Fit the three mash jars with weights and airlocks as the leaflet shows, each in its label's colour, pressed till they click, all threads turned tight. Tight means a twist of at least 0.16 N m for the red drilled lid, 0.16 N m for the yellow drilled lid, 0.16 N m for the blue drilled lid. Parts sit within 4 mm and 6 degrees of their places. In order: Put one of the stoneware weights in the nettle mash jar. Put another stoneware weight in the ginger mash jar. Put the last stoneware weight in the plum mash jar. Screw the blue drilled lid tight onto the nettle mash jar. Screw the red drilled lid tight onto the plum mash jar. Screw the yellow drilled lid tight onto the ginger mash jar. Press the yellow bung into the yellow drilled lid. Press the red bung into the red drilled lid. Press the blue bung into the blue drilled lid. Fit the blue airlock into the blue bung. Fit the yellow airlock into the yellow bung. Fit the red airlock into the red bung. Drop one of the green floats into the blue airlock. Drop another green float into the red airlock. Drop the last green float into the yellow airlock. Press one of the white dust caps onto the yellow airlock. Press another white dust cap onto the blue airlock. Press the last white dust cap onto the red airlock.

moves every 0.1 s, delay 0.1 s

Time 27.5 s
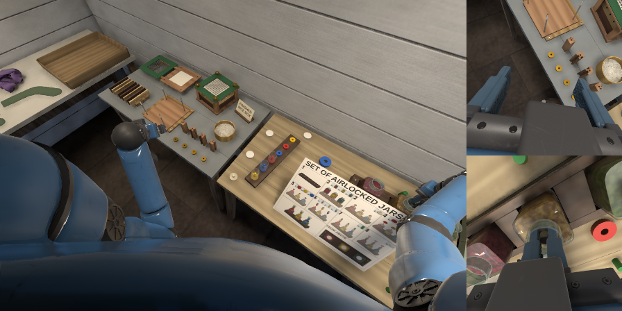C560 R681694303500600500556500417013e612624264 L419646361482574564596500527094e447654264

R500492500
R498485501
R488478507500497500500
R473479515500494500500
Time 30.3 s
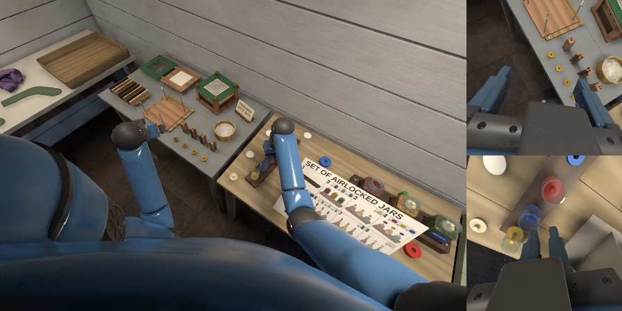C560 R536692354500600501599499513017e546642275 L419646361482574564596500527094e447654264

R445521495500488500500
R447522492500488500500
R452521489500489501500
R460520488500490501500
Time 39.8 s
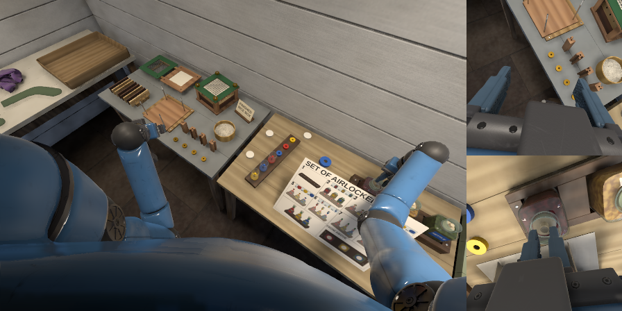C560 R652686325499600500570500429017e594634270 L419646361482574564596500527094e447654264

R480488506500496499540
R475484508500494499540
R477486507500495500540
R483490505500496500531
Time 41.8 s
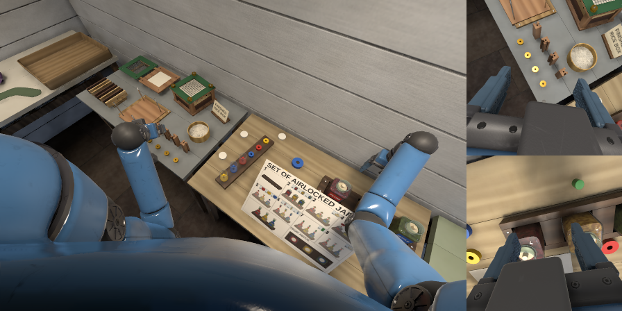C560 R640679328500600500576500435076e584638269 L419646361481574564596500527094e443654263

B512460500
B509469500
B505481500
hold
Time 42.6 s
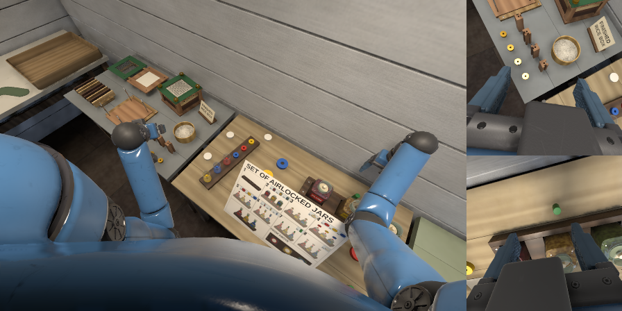C560 R641678329501600500576500436076e590638270 L420646361482574564596500527094e449654264

hold
hold
hold
hold
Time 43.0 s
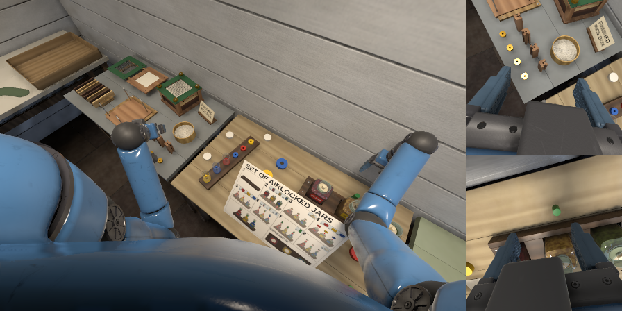C560 R640679328500600500576500435076e587638270 L419646361481574564596500527094e446654264

hold
R492500504500497500500
R486503509500494500500
R478507514500490500500
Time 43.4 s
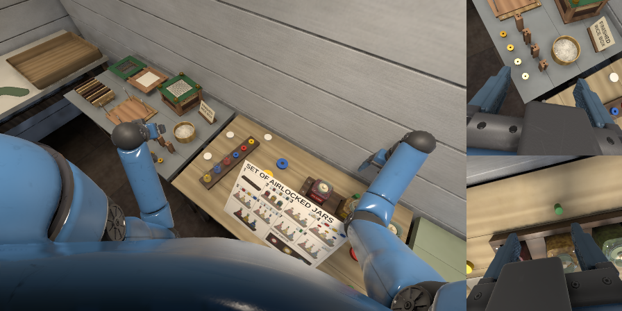C560 R639679330501600500578500438076e588638270 L420646361482574564596500527094e448654264

R470509519499487501500
R461510525499483501500
R454511529499480500500
R451514528499479500500
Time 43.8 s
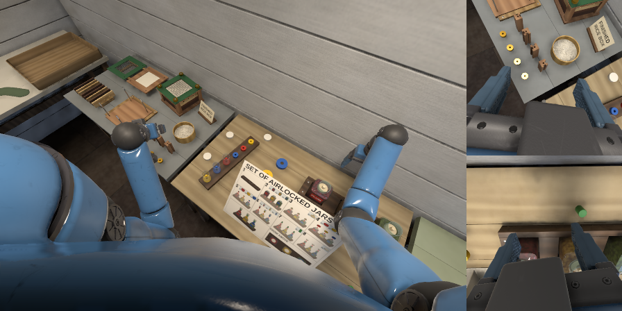C560 R623684339500600499590500457076e582639273 L419646361481574564596500527094e447654264

R451516527500480500500
R451518526500480501500
R452519524499480501500
R453520523500480500500
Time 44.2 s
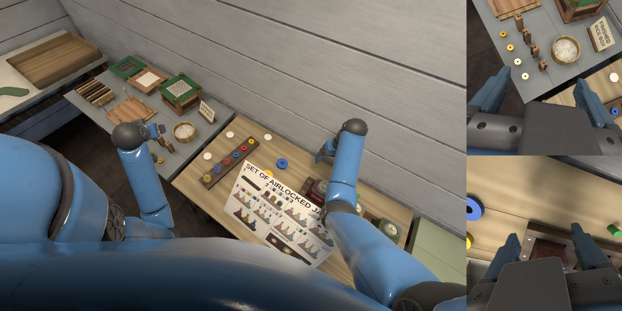C560 R601691351500600498599500488076e574638278 L420646361482574564596500527094e447654264

R452521522500480500500
R451523520500481500500
R451523517501481501500
R455522512502483501500
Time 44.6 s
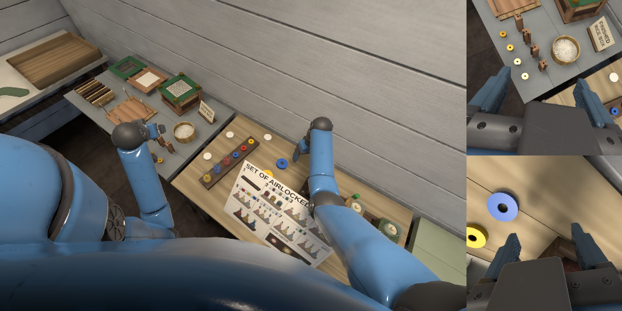C560 R580701361501600497598499518076e565636284 L419646361482574564596500527094e447654264

R461520509502485501500
R470515506502488501500
R479510503502492501500
R489506501
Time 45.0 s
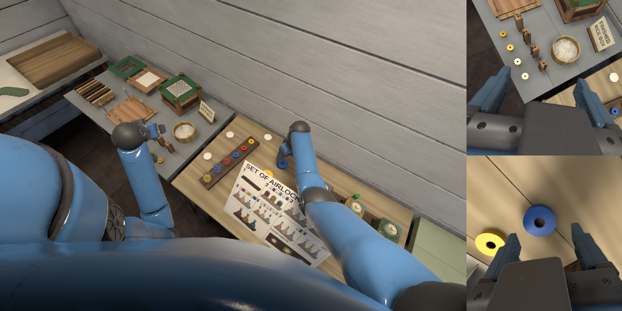C560 R564709365500600500592500539076e558635287 L420646361482574564596500527094e447654264

hold
R500499500500500500500
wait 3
R501500499
R502500500
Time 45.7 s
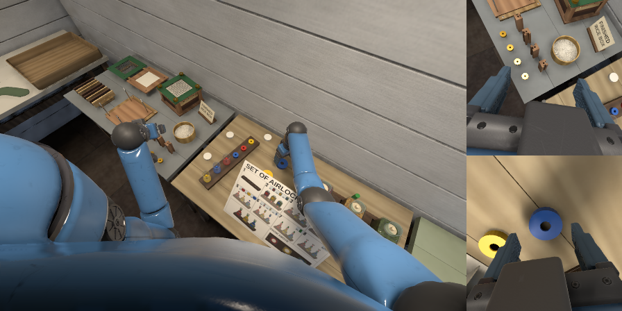C560 R562710365500600500591500541076e557635287 L419646361482574564596500527094e447654264

hold
hold
R500500499
hold
R500503499
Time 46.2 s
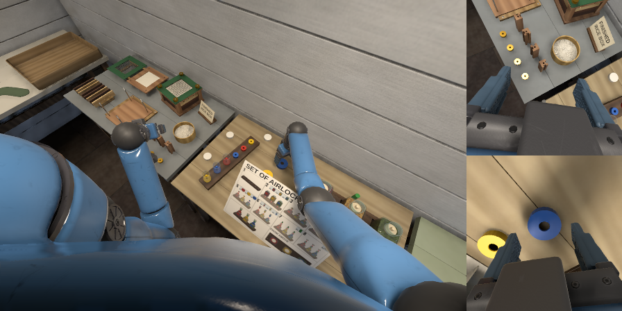C560 R563710365500600500591500540076e557634287 L419646361482574564596500527094e447654264

R500507499
R500513499
R501518499
R501518500
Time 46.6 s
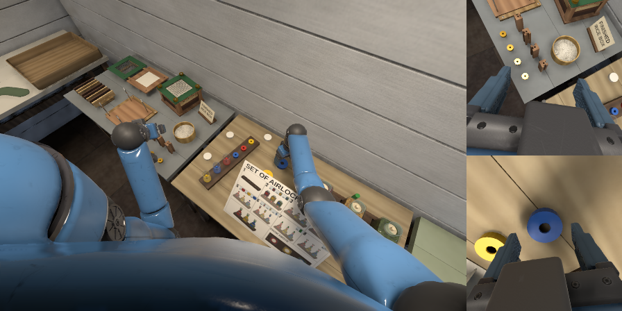C560 R563714365500600500591500540076e558634288 L419646361482574564596500527094e447654264

R500515501500500500500
R500512500
R500508499
R500504500
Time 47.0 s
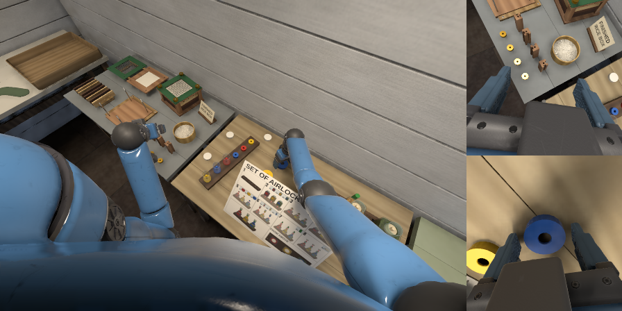C560 R563721364500600500591500540076e558631291 L419646361482574564596500527094e447654264

hold
hold
hold
R500500499500500500476
hold
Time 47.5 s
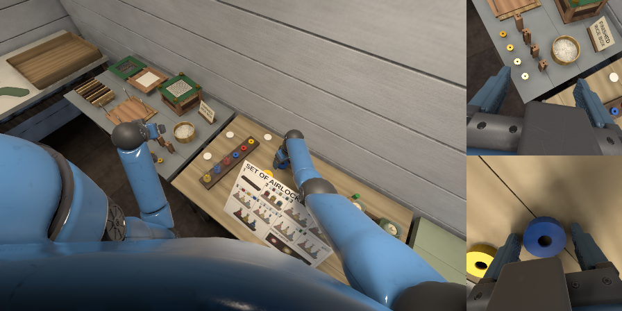C560 R563722365500600500591500540076e558630292 L419646361482574564596500527094e447654264

hold
hold
hold
hold
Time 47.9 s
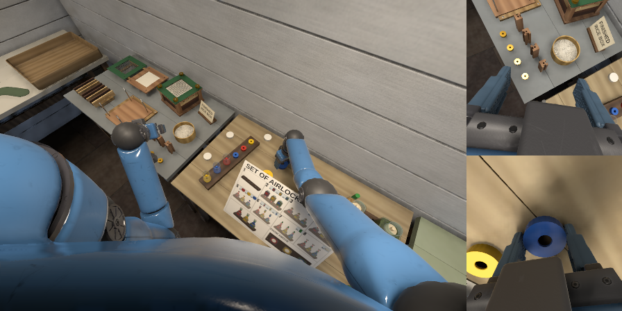C560 R563722364500600500591500540058e558630292 L419646361482574564596500527094e447654264

hold
hold
R500495500500500500493
R500488500500500500504
R503479503500495500500
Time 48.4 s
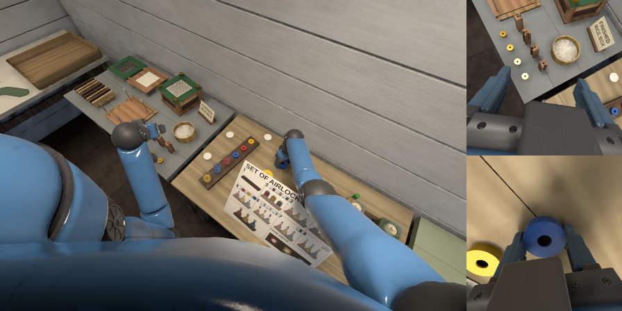C560 R563721364500600500591500540057e558631291 L419646361482574564596500527094e447654264

R509469507499487500500
R515460507500479501500
R519453505502471502500
R520450500502466502500
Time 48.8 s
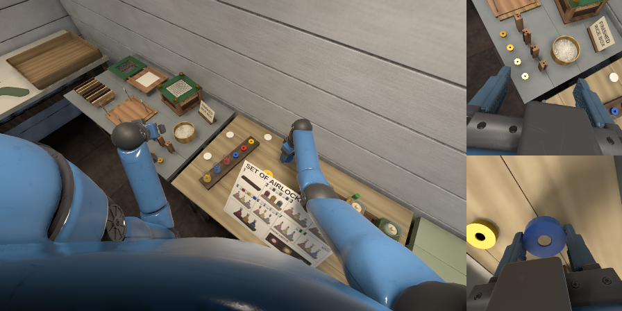C560 R568705367499600501579500562057e560633289 L420646361482574564596500527094e447654264

R521449497502464503500
R519452496502466504500
R516457497501470504500
R513465497500475503500
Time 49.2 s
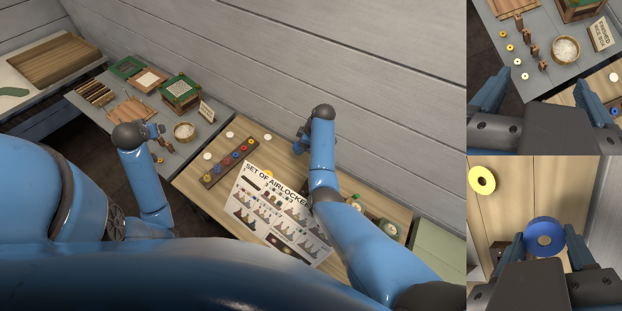C560 R576684366493600503537500593057e564634286 L419646361482574564596500527094e447654264

R510475498500481502500
R506485499500489501500
R503493499500496500500
R501498499500499500500
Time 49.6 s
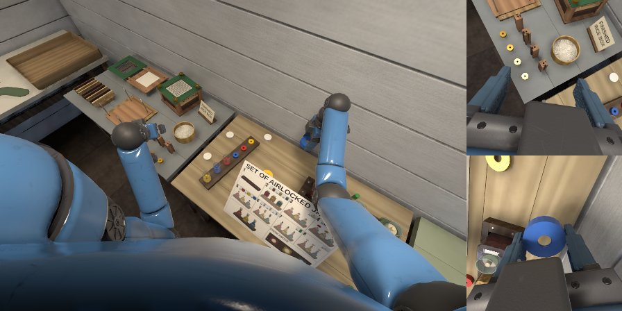C560 R580674365490600501514500599057e567632288 L419646361482574564596500527094e447654264

hold
R500500500
B500500496
B499503487
B497507474
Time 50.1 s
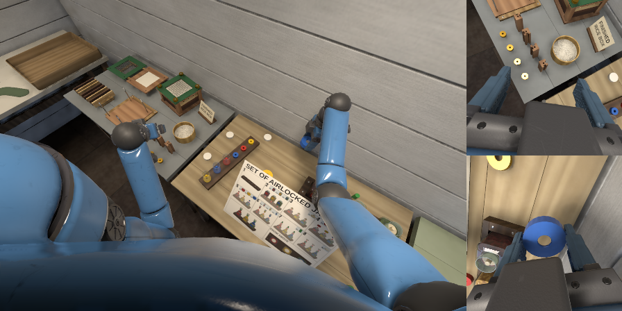C560 R580674365490600501514501599057e568632288 L420646361482574564596500527094e447654264

B495512460
B494515448
B494517440
B493519434
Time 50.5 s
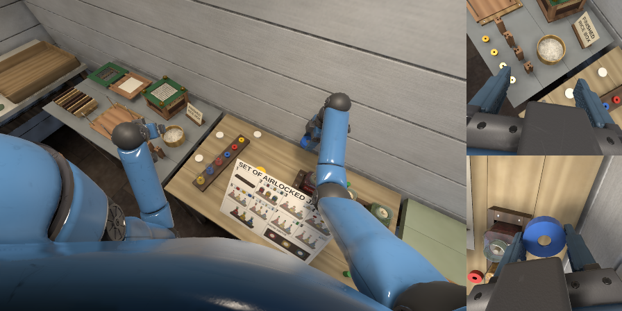C560 R580674365490599501514501599057e567632288 L419646361482574564596500527094e447654264

B493520429
B493520427
B493519430
B493518434
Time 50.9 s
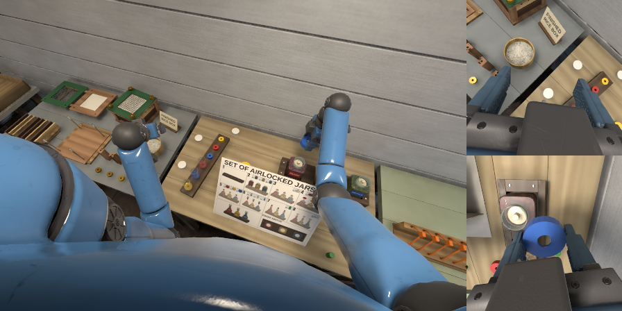C560 R580674365490599501514500599057e568632289 L419646361482574564596500527094e447654264

B494516441
B495514451
B496511462
B497507475
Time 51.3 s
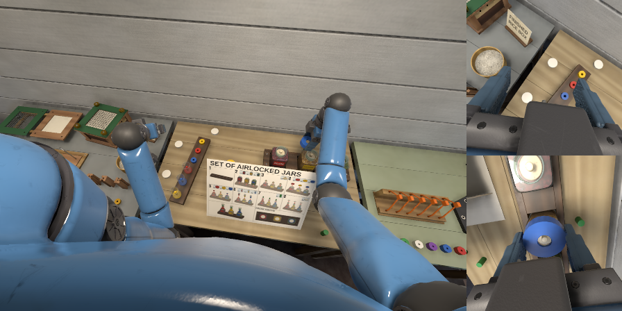C560 R580674365490599501514500599057e568632289 L419646361482574564596500527094e447654264

B499503489
hold
hold
hold
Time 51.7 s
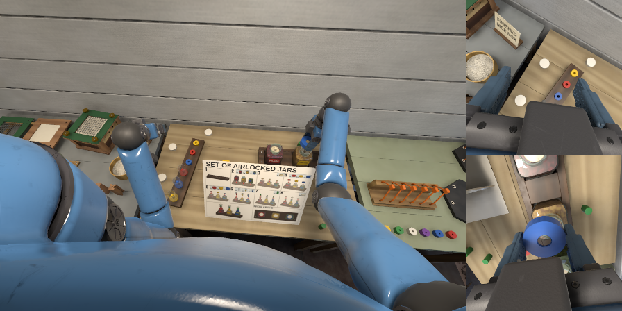C560 R580674365490600501514500599057e568632288 L420646361482574564596500527094e447654264

hold
hold
R505500499500496500500
R512501499500492499500
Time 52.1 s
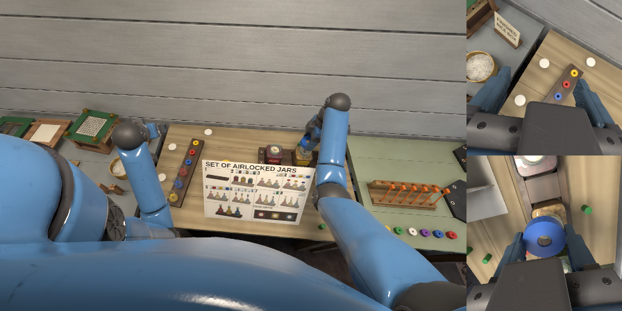C560 R580674365490599501514501599057e568632288 L419646361482574564596500527094e447654264

R520503499500487498500
R527504499500482498500
R535504499501477498500
R540505498501474497500
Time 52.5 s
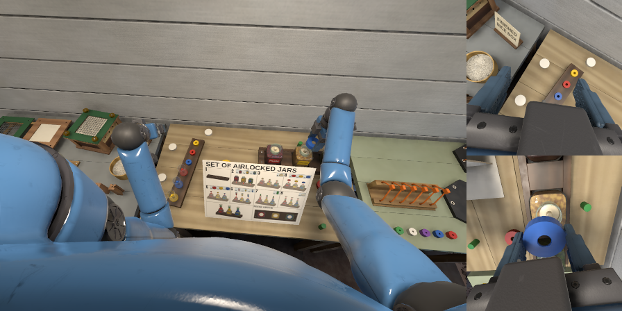C560 R590676365492600499489501599057e573629290 L419646361482574564596500527094e447654264

R542505498501473496500
R541505498501472497500
R538504499502474497500
R533504499502478497500
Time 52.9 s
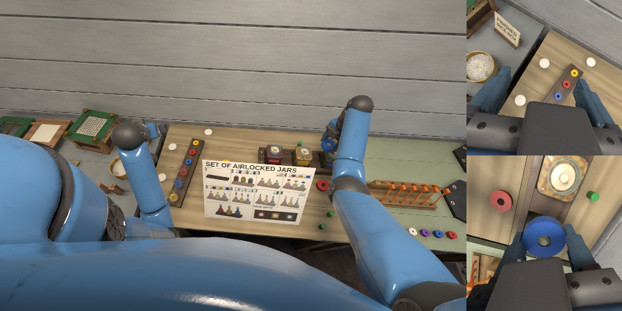C560 R607678364497600498454500589057e578626291 L419646361482574564596500527094e447654264

R525503499501483498500
R517502499501488499500
R508501500501494499500
hold
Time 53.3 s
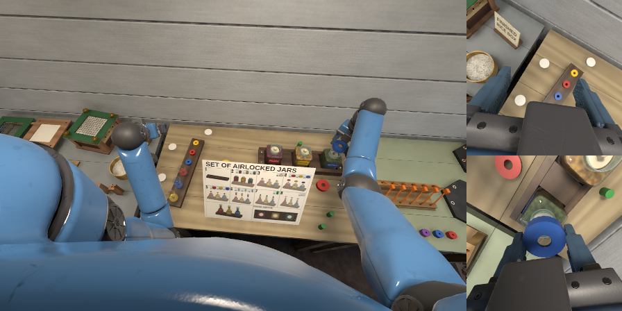C560 R618679364500600500432500573057e583624292 L419646361482574564596500527094e447654264

R500499500
hold
R500500500
R501506500
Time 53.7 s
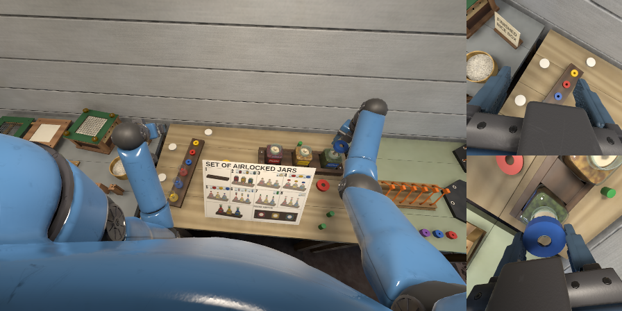C560 R619680364501600500431500572057e584623292 L419646361482574564596500527094e447654264

R501513501
R501517501501500500500
R501518500
R500516499
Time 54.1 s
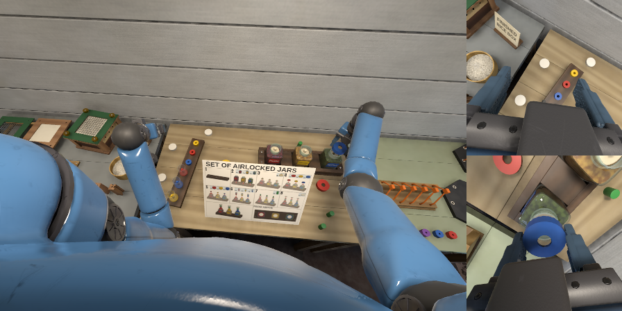C560 R619684364500600500431500572057e584623292 L419646361482574564596500527094e447654264

R500512500
R500508500
R500505500500504500500
R500503500500524500500
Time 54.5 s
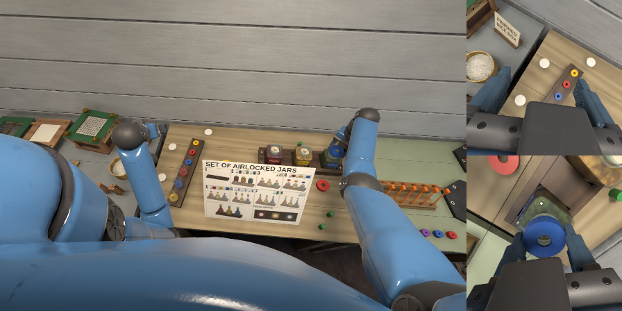C560 R619690364500600501431500572057e584623292 L419646361482574564596500527094e447654264

R500501500500545500500
R500501500500554500500
R499501500500556500500
R499501500500556500500
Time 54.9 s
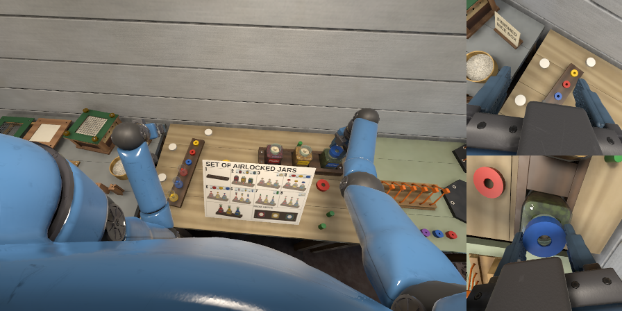C560 R620691364501600500481500598057e584622293 L419646361482574564596500527094e447654264

R499501500500556500500
R499501500500557500500
R500501501500554500500
R500501501500540500500
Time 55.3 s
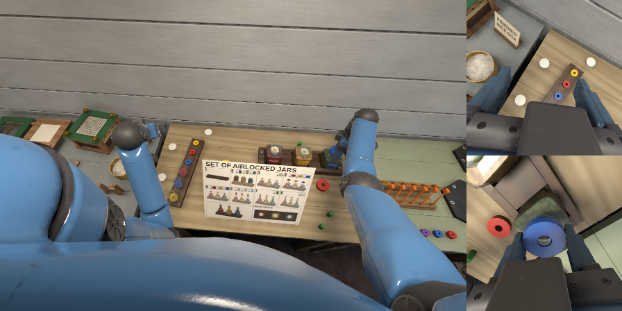C560 R619691364501600500571500571057e584622293 L419646361482574564596500527094e447654264

R500501501500526500500
R500501501500520500500
R500501501500519500500
R500501501500518500500
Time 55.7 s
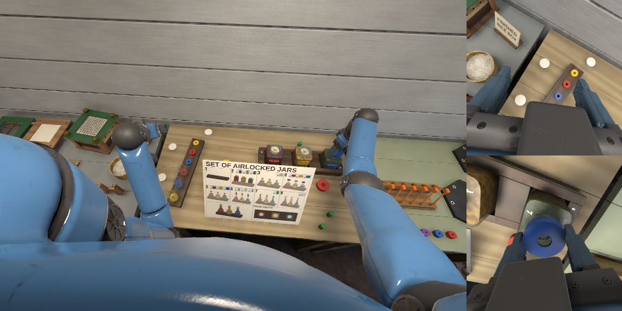C560 R619691364500600499592500540057e584622293 L419646361482574564596500527094e447654264

R500501501500521500500
R500501501500535500500
R500501501500549500500
R500501501500555500500
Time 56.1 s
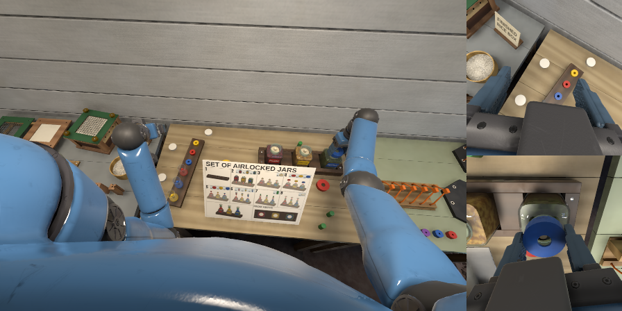C560 R619691364500600499600500501057e585622293 L420646361482574564596500527094e447654264

R500501501500556500500
R501501501500556500500
R501501501500556500500
R501501501500557500500
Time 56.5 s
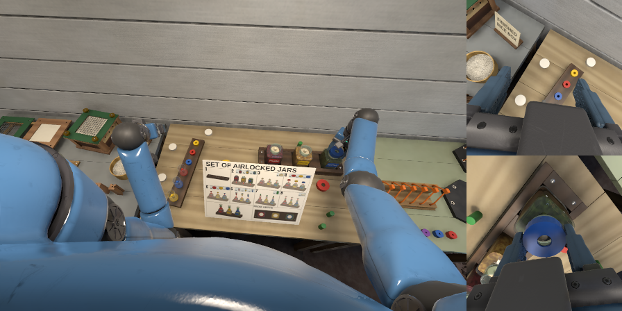C560 R619691364499600499567500426057e585622293 L420646361482574564596500527094e447654264

R501501501500557500500
R501501501500556500500
R501501501500556500500
R501501500500557500500
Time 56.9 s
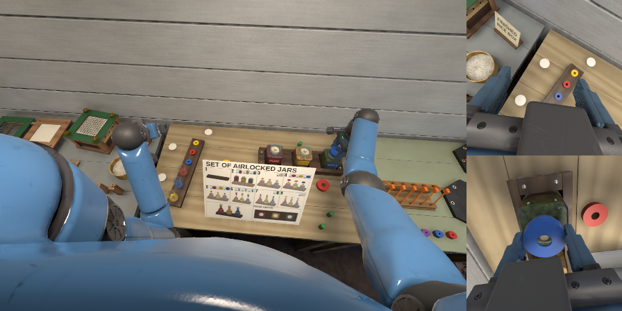C560 R619692364499600500487500401057e585622293 L420646361482574564596500527094e447654264

R501501500500557500500
R501501500500556500500
R501501500500556499500
R501501500500557500500
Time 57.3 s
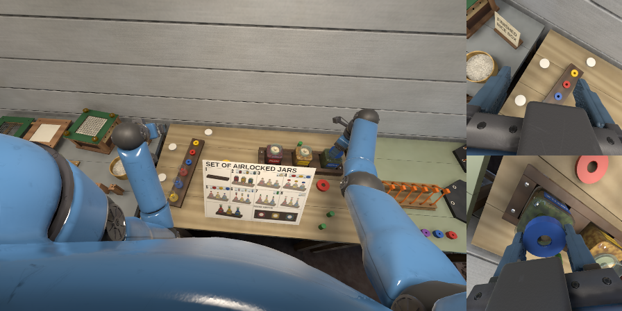C560 R619692364499600501416500446057e585622293 L420646361482574564596500527094e447654264

R501501500500552500500
R500501499500532499500
R500501499500511500500
R500501500500502500500
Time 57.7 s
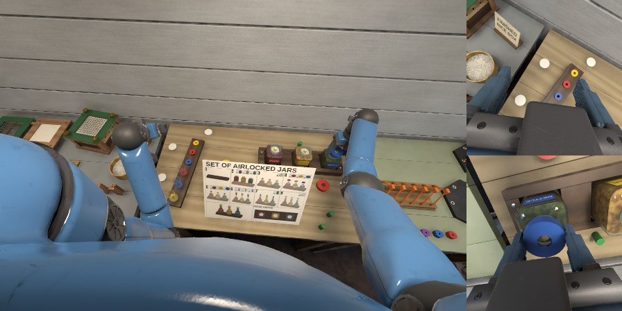C560 R619692364500600501401500514057e584622293 L419646361482574564596500527094e447654264

hold
R500500500
hold
hold
hold
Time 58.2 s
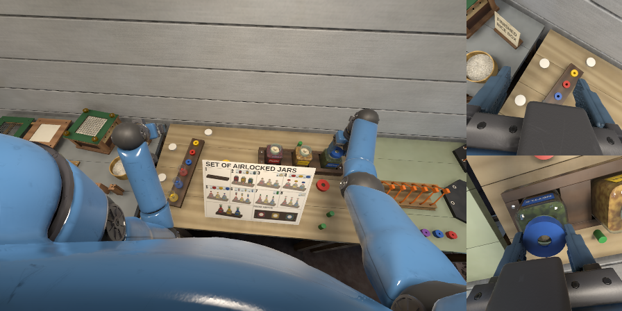C560 R619692364500600501401500516057e584622292 L419646361482574564596500527094e447654264

R500500500500500500510
R500500500500500500509
hold
hold
R500499500500498500500
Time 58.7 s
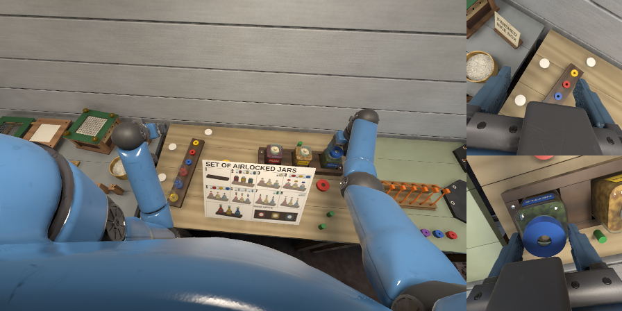C560 R619692364500600501401500516067e584622293 L419646361482574564596500527094e447654264

R500500500500481500500
R500500500500459500500
R500500500500448500500
R500500500500445500500
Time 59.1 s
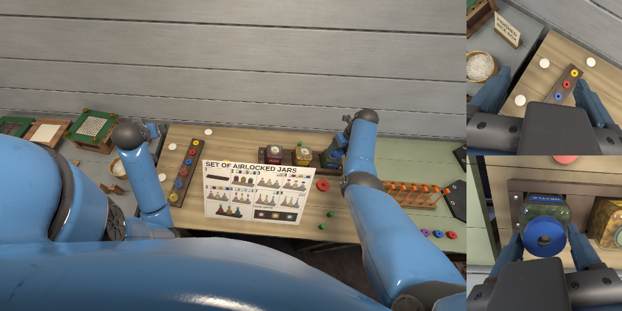C560 R619692364500600500407500464066e585622293 L419646361482574564596500527094e447654264

R500500500500445500500
R500499499500445500500
R500499499500445500500
R500499500500445500500
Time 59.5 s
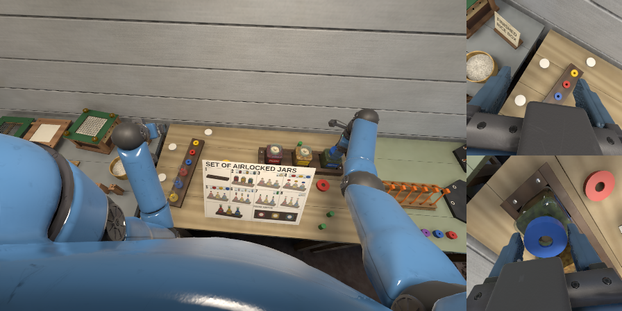C560 R619692364499600500455500411066e585622293 L419646361482574564596500527094e447654264

R500499500500445500500
R500500500500445500500
R500500500500445500500
R500499500500445500500
